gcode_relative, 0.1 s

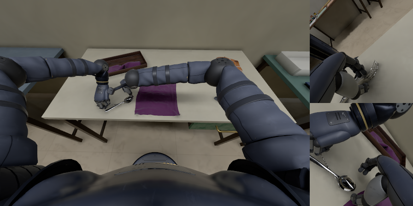R 506 159 907, 0 0 -100, 81 58 0, 55, tips 15 12 124, 24 82 125, 6 82 125, -10 41 66, -21 39 59. L 463 307 861, 0 0 -100, 99 -15 0, 20, tips 15 -30 124, 23 -64 126, 6 -65 125, -10 -40 66, -22 -39 60. Base. Head 0 57. Camera 120 0 1403, 54 0 -84, 0 -100 0

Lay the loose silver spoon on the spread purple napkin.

T1 G91 G1 X0.0 Y0.0 Z0.0 A0.0 B0.0 C0.0 S55.2
T2 G91 G1 X0.0 Y0.0 Z0.0 A0.0 B0.0 C0.0 S12.5
T2 M100 (thumb) 0.5 -5.0 -0.3
T2 M100 (index) -0.3 5.6 0.3
T2 M100 (middle) 0.0 5.2 -0.5
